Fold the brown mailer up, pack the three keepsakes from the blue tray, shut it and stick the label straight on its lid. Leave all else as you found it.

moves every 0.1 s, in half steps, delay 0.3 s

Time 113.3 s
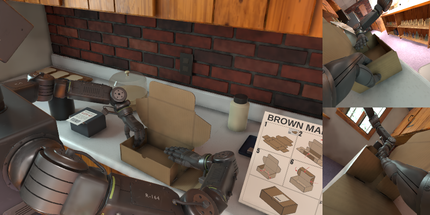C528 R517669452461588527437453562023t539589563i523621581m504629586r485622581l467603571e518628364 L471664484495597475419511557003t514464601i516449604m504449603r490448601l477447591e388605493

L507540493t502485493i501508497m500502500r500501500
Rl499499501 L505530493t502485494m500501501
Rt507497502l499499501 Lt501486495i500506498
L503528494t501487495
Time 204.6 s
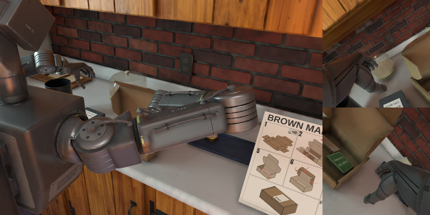C528 R512644474500600500538501593069t512498605i518580606m504580605r490580602l476581589e542576392 L424612524536591523456537418054t512494605i518428606m503427606r490427602l477425591e326599480

R609510573e488504545
R608512576502502499500
R603514576
R589524574
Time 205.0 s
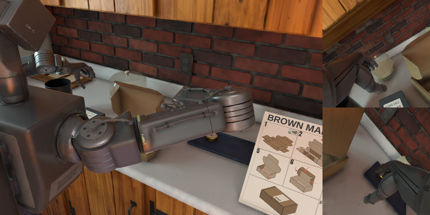C528 R531647487499600499538501592069t512498605i518580606m504580605r490580602l476581589e541577397 L424612524536591523456537418054t512494605i518428606m503427606r490427602l477425591e326599480

R572534570
R557544566
R544546561
R525534541
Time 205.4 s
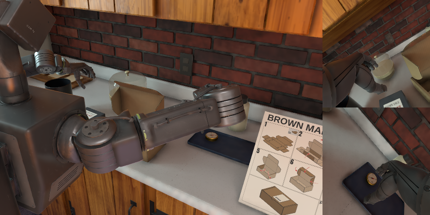C528 R548651501499600499539501592069t512498605i518580606m504580605r490581602l476581589e538582408 L424612524535591523456537418054t512494605i518428606m503427606r490427602l477425591e325599480

R509518520
R500504504
hold
hold
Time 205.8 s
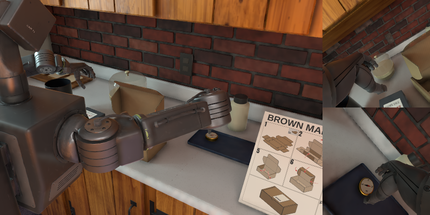C528 R554658509499600500539501592069t512498605i518580606m504580605r490581602l476581589e533589417 L424612525536591523456537418054t512494605i518428606m503427606r490427602l477425591e325599480

hold
hold
hold
hold
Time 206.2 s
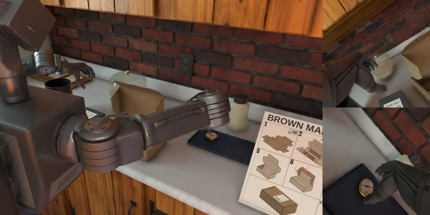C528 R554658509500600500539500592069t512498605i518580606m504580605r490581602l476581589e533589417 L424612524536591523456537418054t512494605i518428606m503427606r490427602l477425591e325599480

R497498497
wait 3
R497522497t500501500i500499500m500499500r500499500l500499500
R495544498t500505501m500498500
R495550498t500501500m500499500e488528517
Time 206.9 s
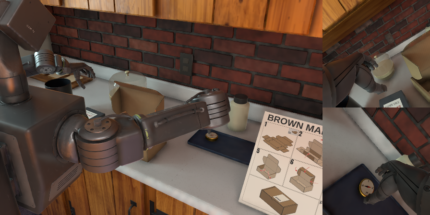C528 R554658509500600500539500592069t512498605i518580606m504580605r490581602l476581589e533589417 L424612524536591523456537418054t512494605i518428606m503427606r490427602l477425591e325599480

R497540497t500506500i500498500m500498500e489520514
R498530496t501513500i500494500m500496500
R498524496t500498499i500500499m500501500
R498516496m500502500
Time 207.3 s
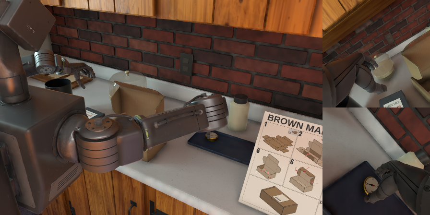C528 R553666510500600500539500592064t512502605i518579606m504579605r490580602l476580589e532593419 L424612524536591523456537418054t512494605i518428606m503427606r490427602l477425591e325599480

Ri500504500
Rt500496500
Rt500504500i500495500m500497500r500497500l500490502
Rt500506500i500495500m500495500r500495500l500488502
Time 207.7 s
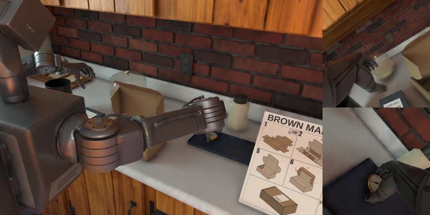C528 R553669509500600500539500592065t512501604i518579605m504579605r490580602l476580589e531595420 L424612524536591523456537418054t512494605i518428606m503427606r490427602l477425591e325599479

Ri500496500m500495500r500495500l500489502
Rt500505500i500495500m500495500r500495500l500493501
Rt500505500i500495500m500495500r500495500l500494500
Rt500505500i500495500m500495500r500495500l500495500
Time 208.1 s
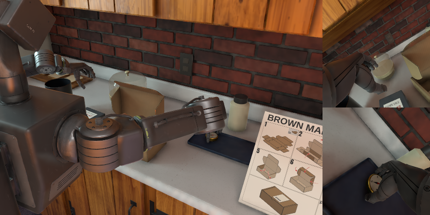C528 R553669510500600500539500592057t512505604i518575605m504575605r490575602l476569591e531595420 L424612524536591523456537418054t512494605i518428606m503427606r490427602l477425591e325599480

Rt500505500i500495500m500495500r500495500l500495500
Rt500500501i500495500m500501500r500495500l500495500
Rt500505500i500498500m500499500r500495500l500504500
Rt501518498i499493499m500496499r500497500
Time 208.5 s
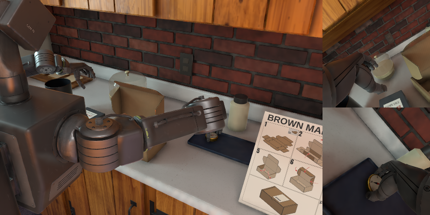C528 R553669510500600500539500592049t513508604i518569605m504571605r490569602l476562592e531595420 L424612524536591523456537418054t512494605i518428606m503427606r490427602l477425591e325599480

Rt502530494i499488499m500492499
Rt502531492i499485497m500491498r500496500
Rt502531492i500483497m500489498
Rl500498500
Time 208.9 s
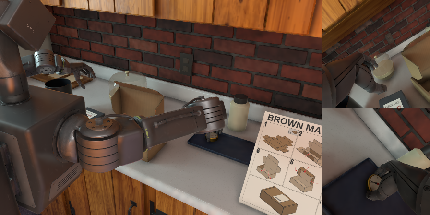C528 R553669509500600500539500592046t513511605i518568605m503571605r489566602l476566592e531595420 L424612524536591523456537418054t512494605i518428606m503427606r490427602l477425591e325599480

Rt501530492m501488498r501495499
Rr501494499
hold
hold
hold
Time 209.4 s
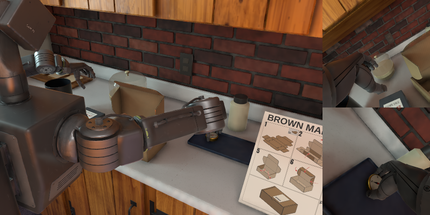C528 R553669510500600500539500592045t514512605i519568605m503571605r489566602l476564592e531595420 L424612524536591523456537418054t512494605i518428606m503427606r490427602l477425591e325599480

hold
R499496498
R499478498
R498458496
R498434496
R498422496
R498416496t499530491i498484497r501495499e507456490
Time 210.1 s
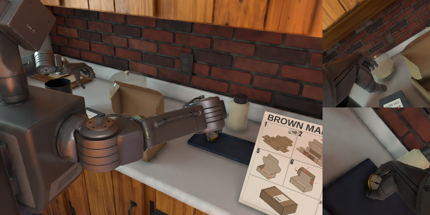C528 R553666510500600500539500592045t514512605i519568605m503571605r489566602l476564592e531593419 L424612525536591522456537418054t512494605i518428606m503427606r490427602l477425591e325599480

R498420496
R497444497
hold
hold
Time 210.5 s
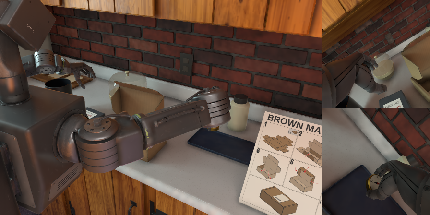C528 R553652509500600500539500592045t513511604i518567605m503571605r489566602l476564592e533586417 L424612524536591523456537418054t512494605i518428606m503427606r490427602l477425591e325599479

hold
R459494464500492500500
R415488431500482500500
R383484404500476500500
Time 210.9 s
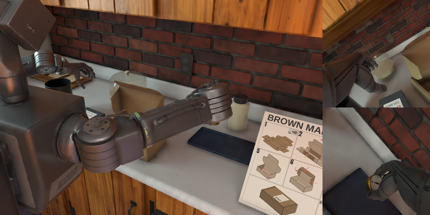C528 R553649510500600500539500592045t512511604i518567605m503571605r489566602l476564592e534584416 L424612524536591523456537418054t512494605i518428606m503427606r490427602l477425591e325599480

R375482397500474500500e530468418
R374484397500474500500e523476426
R375486399498474501500e517482433
R375486401499472503500
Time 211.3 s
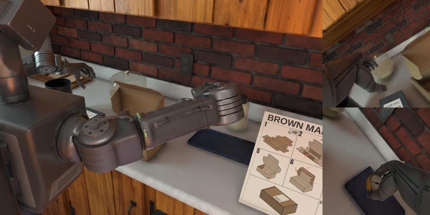C528 R539647498501600500530499596045t512511604i518567605m503571605r489566602l476564592e538580406 L424612524536591522456537418054t512494605i518428606m503427606r490427602l477425591e325599479

R375486401499472503500
R376486403499472503500t502530492
R376486412498472501500
R383490446498468501500e497490512
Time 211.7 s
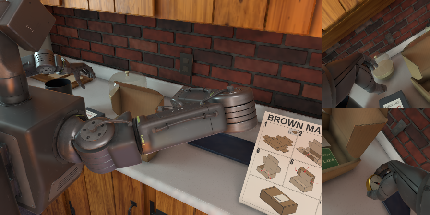C528 R515645479501600501512499599045t512511604i518567605m503571605r489566602l476564592e543577390 L424612525536591522456537418054t512494605i518428606m503427606r490427602l477425591e326599480

R390496486498462501500e487480552
R399500524498456501500
R402502545498452501500
R404502555498452501500
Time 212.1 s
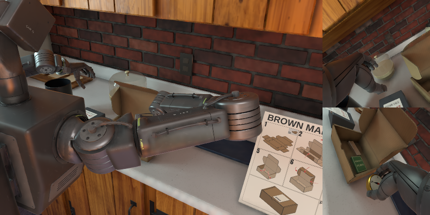C528 R494643468501600501493499600045t513511604i518567605m503571605r489566602l476564592e543576390 L424612524536591523456537418054t512494605i518428606m503427606r490427602l477425591e326599480

R404502555499452503500
R405500557501452502500e445484600
R407502556501452502500e439482596
R416504556503452501500
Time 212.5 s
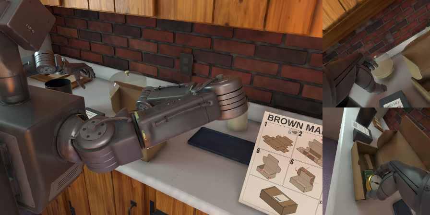C528 R477644477501600499464501593045t513511604i518567605m503571605r489566602l476564592e537573407 L424612525535591522456537418054t512494605i518428606m503427606r490427602l477425591e326599480

R428508553503452501500
R446514549501454502500
R464522545501454502500
R478534539501460502500
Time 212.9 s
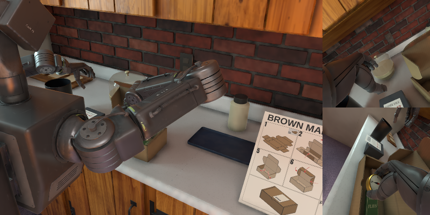C528 R464644486501600499441501581045t513511604i518567605m503571605r489566602l476564592e529570419 L424612525536591523457537418054t512494605i518428606m503427606r490427602l477425591e326599480

R487546530503468501500
R493562519503480501500
R498574510
R501576502e489548514
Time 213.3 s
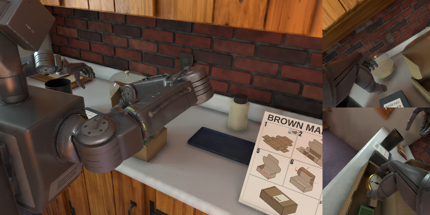C528 R457649494500600499422501563045t513511604i518567605m503571605r489566602l476564592e523577429 L424612525536591523456537418054t512494605i518428606m503427606r490427602l477425591e325599480

R502568499e488540512
R501554497e489530509
R501542497t500523496i499488499m501492499r501496499
R501524497t500508499i499496500m500497500r500499500
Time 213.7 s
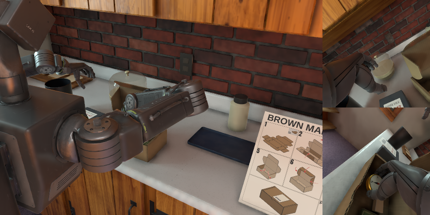C528 R457662497500600500418500558045t513511604i518567605m503571605r489566602l476564592e521588432 L424612525536591523456537418054t512494605i518428606m503427606r490427602l477425591e325599480

Rt500499500i500501500m500501500r500501500l500501500
Rt500499500i500501500m500501500r500502500l500502500
Rt500499500i500502500m500502500r500502500l500503500
Rt500499500i500502500m500502500r500503500l500503500
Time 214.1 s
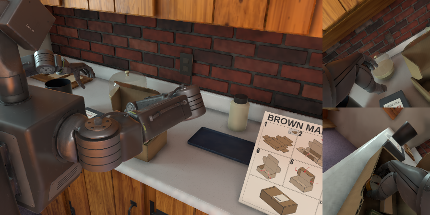C528 R457669497500600500418500558047t512510604i518568605m503571605r489567602l477564592e519592433 L424612524536591523456537418054t512494605i518428606m503427606r490427602l477425591e325599480

Rt500494500i500506500m500505500r500506500l500508500
Rt500491500i500509500m500509500r500509500l499515498
Rt500493500i500506500m500506500r500508500l499514497
Rt500497500i499503500m500502500r500506500l501509497
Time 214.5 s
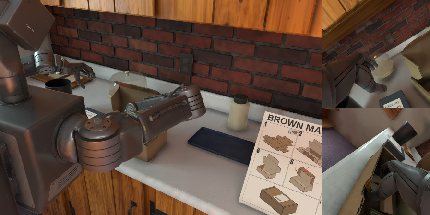C528 R457669497500600501418500558053t512507604i518571605m503574605r489570602l477568592e519592433 L424612524536591523456537418054t512494605i518428606m503427606r490427602l477425591e325599480

Rm500498500r500502500l501501499
Rl501499500
Rl500498501
Rl500498501
